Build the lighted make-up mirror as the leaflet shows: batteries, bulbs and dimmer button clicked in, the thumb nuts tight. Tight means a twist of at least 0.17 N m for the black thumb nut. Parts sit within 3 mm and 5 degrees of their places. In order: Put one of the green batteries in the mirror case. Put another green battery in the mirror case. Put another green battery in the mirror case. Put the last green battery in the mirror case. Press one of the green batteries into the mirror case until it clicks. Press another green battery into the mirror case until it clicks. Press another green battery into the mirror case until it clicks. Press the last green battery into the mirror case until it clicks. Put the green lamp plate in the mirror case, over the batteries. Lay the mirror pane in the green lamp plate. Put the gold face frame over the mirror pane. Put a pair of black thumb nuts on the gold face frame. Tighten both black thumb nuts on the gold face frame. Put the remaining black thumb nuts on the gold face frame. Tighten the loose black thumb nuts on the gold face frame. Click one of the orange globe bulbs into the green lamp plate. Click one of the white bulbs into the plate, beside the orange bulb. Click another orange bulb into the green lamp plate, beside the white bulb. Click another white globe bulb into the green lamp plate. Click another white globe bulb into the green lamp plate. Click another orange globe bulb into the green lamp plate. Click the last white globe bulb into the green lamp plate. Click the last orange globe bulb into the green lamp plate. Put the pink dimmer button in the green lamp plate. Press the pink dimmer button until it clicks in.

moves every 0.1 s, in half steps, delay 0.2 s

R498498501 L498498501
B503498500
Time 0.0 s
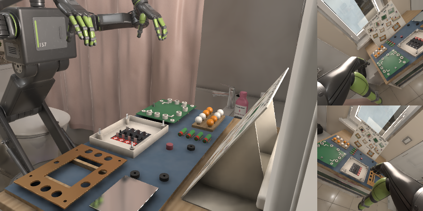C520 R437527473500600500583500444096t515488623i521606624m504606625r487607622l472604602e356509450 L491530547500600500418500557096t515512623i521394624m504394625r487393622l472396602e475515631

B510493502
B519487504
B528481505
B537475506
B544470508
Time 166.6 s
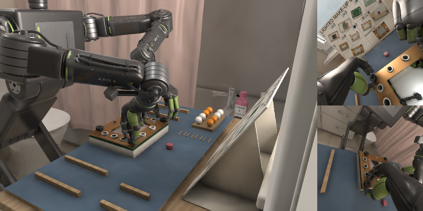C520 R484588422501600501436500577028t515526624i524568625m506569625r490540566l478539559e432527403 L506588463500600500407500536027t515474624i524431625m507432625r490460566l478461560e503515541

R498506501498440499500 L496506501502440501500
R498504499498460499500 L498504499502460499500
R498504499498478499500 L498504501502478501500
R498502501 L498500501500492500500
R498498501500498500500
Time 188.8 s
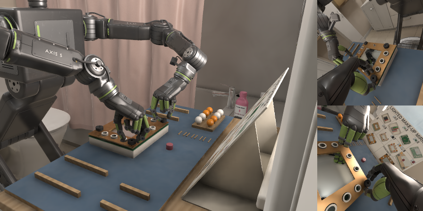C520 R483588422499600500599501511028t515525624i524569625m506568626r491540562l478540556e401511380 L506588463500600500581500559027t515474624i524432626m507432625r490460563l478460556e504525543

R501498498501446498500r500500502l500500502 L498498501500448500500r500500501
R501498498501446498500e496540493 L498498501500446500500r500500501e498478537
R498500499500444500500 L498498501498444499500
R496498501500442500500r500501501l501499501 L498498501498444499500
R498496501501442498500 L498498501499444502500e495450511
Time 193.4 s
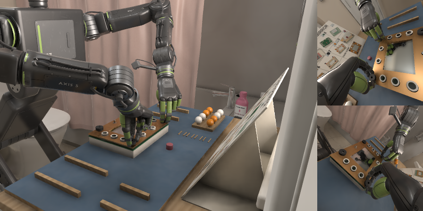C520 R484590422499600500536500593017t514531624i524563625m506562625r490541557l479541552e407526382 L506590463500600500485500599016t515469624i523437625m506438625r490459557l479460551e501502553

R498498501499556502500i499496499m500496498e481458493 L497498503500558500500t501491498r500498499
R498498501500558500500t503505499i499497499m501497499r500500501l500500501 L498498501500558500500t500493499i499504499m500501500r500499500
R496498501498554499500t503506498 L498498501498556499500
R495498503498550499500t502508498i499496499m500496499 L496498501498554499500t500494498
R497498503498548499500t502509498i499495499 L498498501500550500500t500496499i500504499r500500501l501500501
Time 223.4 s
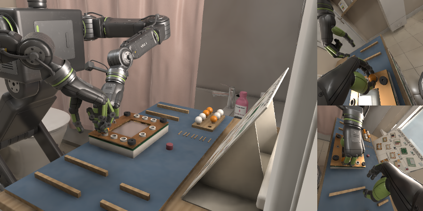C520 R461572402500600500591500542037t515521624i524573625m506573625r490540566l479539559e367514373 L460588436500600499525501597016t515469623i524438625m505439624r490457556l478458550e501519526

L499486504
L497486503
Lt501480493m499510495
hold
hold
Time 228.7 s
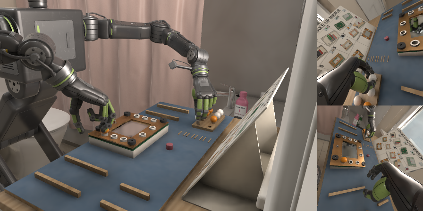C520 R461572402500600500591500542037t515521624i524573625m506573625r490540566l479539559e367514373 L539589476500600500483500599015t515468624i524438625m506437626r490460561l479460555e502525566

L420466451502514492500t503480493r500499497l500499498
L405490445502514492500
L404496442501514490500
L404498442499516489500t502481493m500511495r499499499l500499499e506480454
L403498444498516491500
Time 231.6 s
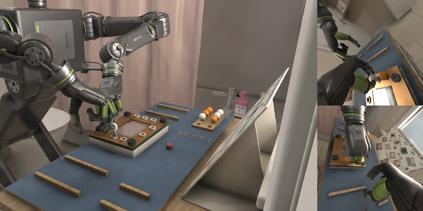C520 R461572402500600500591500542037t515521624i524573625m506573625r490540566l479539559e367513373 L466583432525597494524500597015t515468624i524438625m506437626r490457556l478458551e500516523

L498506501501500502500
L499504502502500507500e500496500
L506502502503500518500
L512502501507500529500
L513504499508500531500
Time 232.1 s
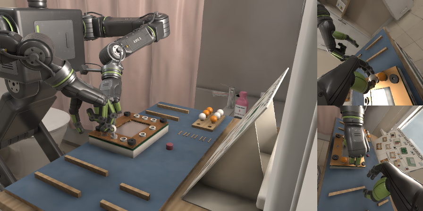C520 R461572402500600500591500542037t515521624i524573625m506573625r490540566l479539559e367513373 L466585432523597495524500597015t515468624i524439625m506437626r490457556l478458551e500517522

L511504499505500526500
L506500502502500515500
L501498502
hold
hold
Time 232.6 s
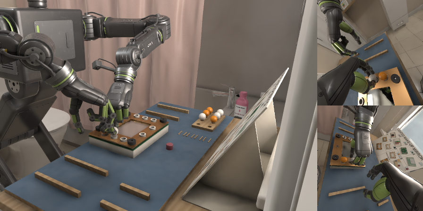C520 R461572402500600500591500542037t515521624i524573625m506573625r490540566l479539559e367513373 L468586432500600500525500597015t515468624i524439625m506437626r490457556l478458551e501519525

hold
L499506502
L499516502
L499522502
L501530504t503480494m499511495
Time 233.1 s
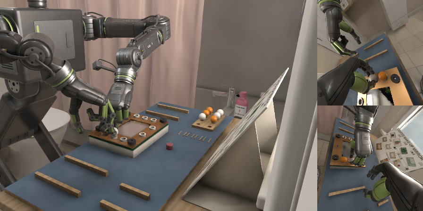C520 R461572402500600500591500542037t515521624i524573625m506573625r490540566l479539559e367513373 L468587432500600499525501597016t515469624i524439625m506438625r490457556l478458551e501520525

L501536504t503476491i498511496
L501540504m500511495e498516491
L501540504t503475491e498512493
hold
hold
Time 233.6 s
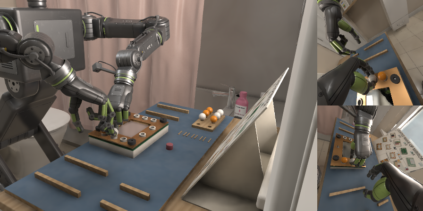C520 R461571403500600500591500542037t515521624i524573625m506573625r490540566l479539559e368513373 L467588432500600498524502597016t514470623i523440624m506439624r490457556l478458551e501521524

L500520506
L500504506
L501494504t503476492i498510497m499510496
L501488504
L499488504t503478492m499511495
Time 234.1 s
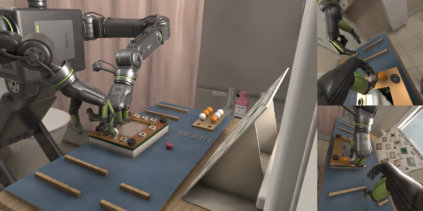C520 R461572402500600500591500542037t515521624i524573625m506573625r490540566l479539559e367513373 L468588432500600500524500597016t515470624i523440625m507438625r490457556l478458551e501520524

hold
L499490502t502479493
hold
Lt501484495i499509497m500509496
L499490502t500495499i500503499m500503499
L499488502t500501500i500499500m500499500
L499484502t500503499i500496500m500496500
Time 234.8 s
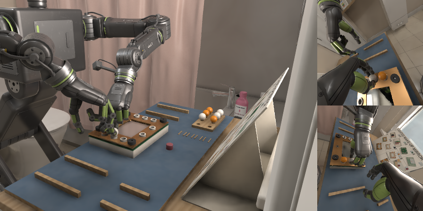C520 R461572402500600500591500542037t515521624i524573625m506573625r490540566l479539559e367513373 L468587432500600500525500597015t515469624i523439625m506438625r490457556l478458551e501519525

L503486505t500506500i500493501m500493501
L515486512502498501500t500512500i500487500m500488500r500502504l501502502
L535486524500494500500t500510501i500489500m500490500r500501503l500501503
L562490538500492500500r500502507l500502506
L583496552500488500500r500501504e512500563
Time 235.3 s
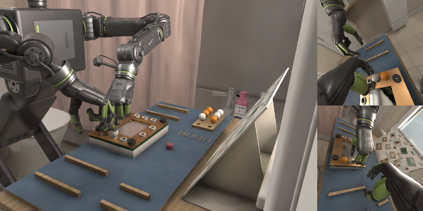C520 R461572402500600500591500542037t515521624i524573625m506573625r490540566l479539559e367513373 L470583433500600500523500597033t515477624i524429626m506429625r490458558l478459552e502517529

L592500557500486500500l500500503e509502565
L594498557500486500500r500500502l501500502e507508566
L595500555500488500500r500500502e503508563
L595500555500488500500r500500502
L594498557500486500500r500500502l500500501
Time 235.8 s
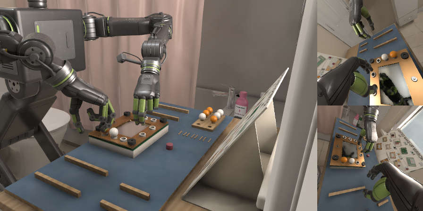C520 R461572402500600500591500542037t515521624i524573625m506573625r490540566l479539559e367513373 L491582445500600500513500599042t515481624i524425625m506425625r490459563l478460558e504518543

L594498557500486500500
L593498555500486500500r500501501
L595498555500486500500e496510530
L594498557501486498500e497508524
L595498555501488498500e497508518
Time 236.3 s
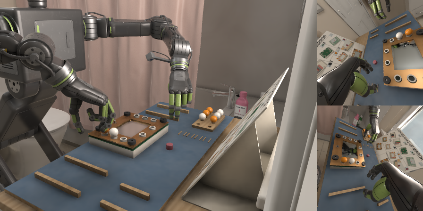C520 R461572402500600500591500542037t515521624i524573625m506573625r490540566l479539559e367513373 L520582461500600499499501600042t515481624i524425625m506425625r490460566l478461559e503522559

L595498555500488500500e497510512
L593502555500486500500e499512502
L586512551501486498500
L575524545501488498500
L544536529
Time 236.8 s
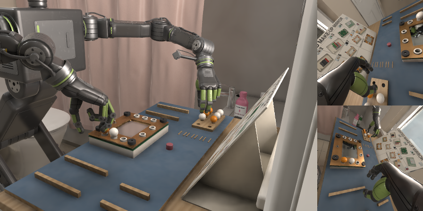C520 R461572402500600500591500542037t515521624i524573625m506573625r490540566l479539559e367513373 L543583474499600500488500599042t515481624i524425625m506425625r490460566l478461559e503524561

L518536511
L502522501
hold
hold
hold
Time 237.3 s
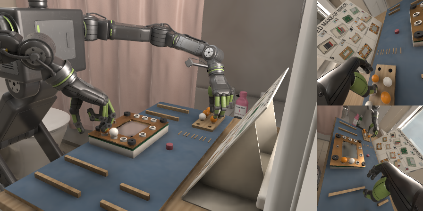C520 R461572402500600500591500542037t515521624i524573625m506573625r490540566l479539559e367513373 L555591480500600500483500599042t515481624i524425625m506425625r490460566l478461559e503530559

hold
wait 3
L496496499
hold
L498498501
hold
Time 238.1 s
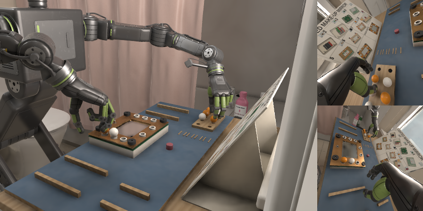C520 R461572402500600500591500542037t515521624i524573625m506573625r490540566l479539559e367513373 L554591480500600500483500599042t515481624i524425625m506425625r490460566l478461559e503529559

L499504502t500488500i500512500m500512500
L499514504
L497520503t500488500i500512500m500512500
L498518501t501495499i500503499m500503499
L499510502t500498500i500503500m500503500
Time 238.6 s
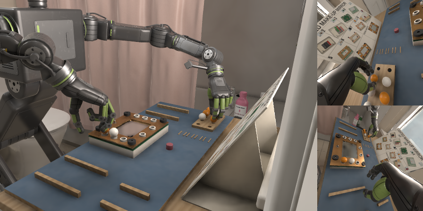C520 R461572402500600500591500542037t515521624i524573625m506573625r490540566l479539559e367513373 L554593480500600500483500599021t515471624i524435626m506435626r490460566l478461559e503530559

L499506504502500501500t501494498i499504499m500504498
Lt501486496i499509498m500508497r500500497l501500497
Lt502478492i498511496m500511495
L498500501r500500497
L498496501i498511496m500512495r500500497l501500498
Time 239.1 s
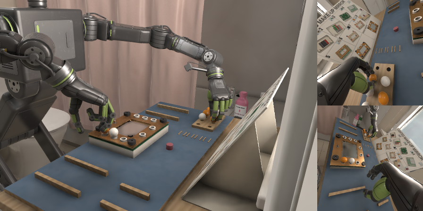C520 R461572402500600500591500542037t515521624i524573625m506573625r490540566l479539559e367513373 L554595480500600500483500599016t515469624i524438625m506438625r490460564l479461558e503532559

L498482501l500500498
L498460501r500500497l500500498e501476504
L482446491499502498500t503479493r500500497l500500498e502466509
L456442473499506496500
L433454459502510494500t504480493r500499498l500499498
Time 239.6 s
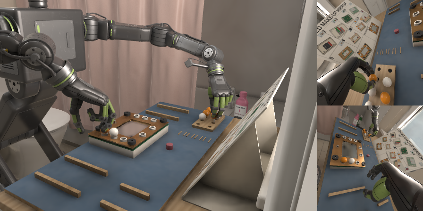C520 R461572402500600500591500542037t515521624i524573625m506573625r490540566l479539559e367513373 L553588479501600500483500599015t514468624i524439625m507437626r490460560l479461554e503527560

L415476446502512494500
L408494442502514494500t504482494i498510497l500499498
Re502498501 L407498439500514492500m499512495r499499499l500499499e503480480
L406498441500514492500i498509497m499511495l500499499e504476472
L406496441500514492500t503483494r500499499
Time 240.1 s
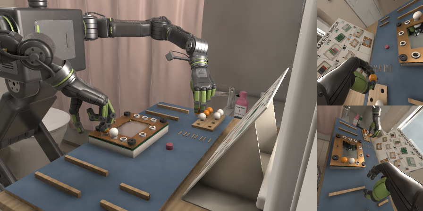C520 R461572402500600500591500542037t515521624i524573625m506573625r490540566l479539559e367513373 L534582467506600501493500600015t515468624i524439625m507437626r490460558l478459552e503522561

L406498441498514491500r500499499
L408498442498514491500t502484495
L408498442500514494500t503483494r500498499e501486442
Re501508498 L408498442498514493500t503481494i498510497m499511495e499486437
L406498443498514491500
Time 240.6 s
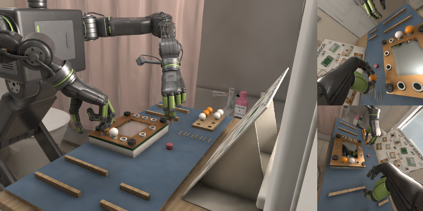C520 R461572402500600500591500542037t515521624i524573625m506573625r490540566l479539559e367513373 L509582450515599499506500600015t515469624i524439625m507438626r490458556l478458551e504517551

L408498443498514491500m499512495
L410498444498514491500m500511495
L411498446498514491500t502483494m500509495
L423500454498512493500t501484495i498510497m500508497e485496436
L444504468497508495500t501485495i498509497e485500448
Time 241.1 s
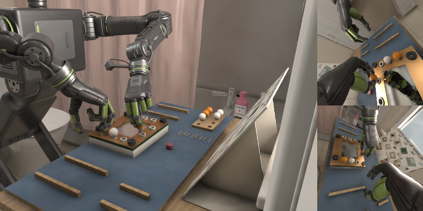C520 R461572402500600500591500542037t515521624i524573625m506573625r490540566l479539559e367514373 L484582434522597496520500598014t516468624i524438626m506439625r490457556l478458551e502515533

L469506483499504498500m500507497
L488502497t501486496
L499498502t501487496m500506497
hold
Li498508497
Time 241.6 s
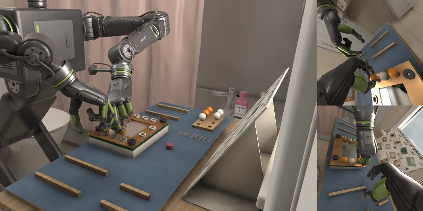C520 R461572402500600500591500542037t515521624i524573625m506573625r490540566l479539559e367514373 L474583428525597494524500597014t516468624i524438626m506439625r490457556l478458551e500516522

L498498501
L498496501
L498498501t501485495i498509497m500507497
L498502501t501484495i498510497
L497504503t501483495
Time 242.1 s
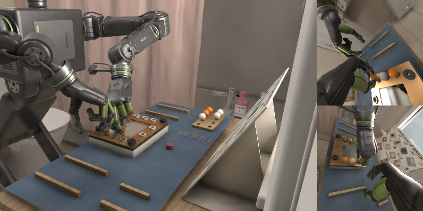C520 R461572402500600500591500542037t515521624i524573625m506573625r490540566l479539559e367514373 L474583428525597494524500597014t516468624i524438625m506439625r490457556l478458551e500516522

L497504503501500504500
L503506503503500513500
L510508503506500524500t502485495
L514510502509500529500
L514512502509500529500
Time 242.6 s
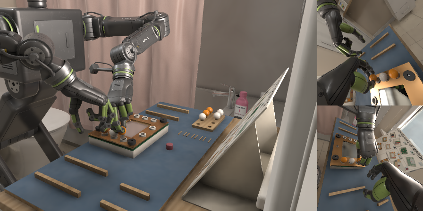C520 R461572402500600500591500542037t515521624i524573625m506573625r490540566l479539559e367514373 L474583427519598495525501597014t514468624i524439625m506439625r490457556l478458551e500516522

L510512503506500524500
Lt504483495m500509497
L498510506
Lt505482494i498511496m500510496
hold
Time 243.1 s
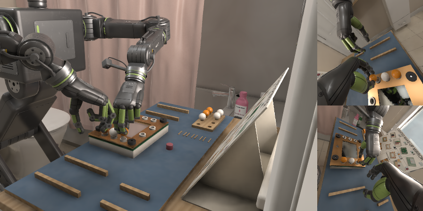C520 R461572402500600500591500542037t515521624i524573625m506573625r490540566l479539559e367514373 L476584427500600499524501597014t513468624i524439625m506439625r490457556l478458551e500521523

L494508507501500496500t505483495i498510497m500509496
L492506508499500489500
L488502507497500481500
L485496508495500472500t504484495
L485492508495500472500t504485496i498509497m500508497e493466488
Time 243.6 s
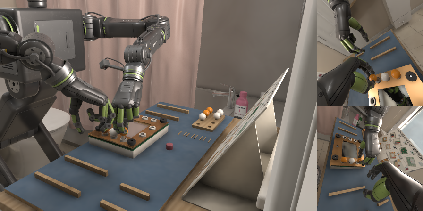C520 R461572402500600500591500542037t515521624i524573625m506573625r490540566l479539559e367514373 L476584427506600498524501597014t514468624i524439625m506439625r490457556l478458551e500519523

L490490508494500478500t503486496m500507497e493474488
L495492505495500486500t502487496
L497496503498500493500t502488496i498508497m500505497
Lt502489497i498507497m500505498
Lt502489497i498507498m500504499
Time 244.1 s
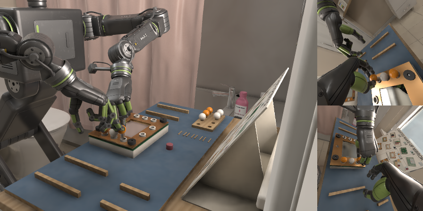C520 R461572402500600500591500542037t515521624i524573625m506573625r490540566l479539559e367514373 L474582428525597494524500597014t515469624i525439626m506440625r490457556l478458551e499513521

Lt502485495i498509497m500506498
Lt502483495i498510497m500507497
hold
L499498504t501485495m500506497
Lt501486496
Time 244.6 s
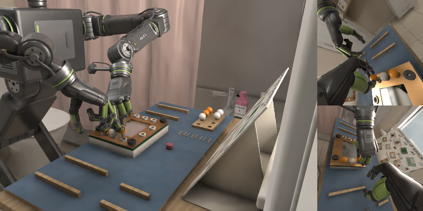C520 R461572402500600500591500542037t515521624i524573625m506573625r490540566l479539559e367514373 L474582428525597493524500597014t516468624i524438625m506440625r490457556l478458551e499513521

Lt501487496i498509497
Lt501488496m500505498
Li498508497
hold
L499500502t501486496i498509497
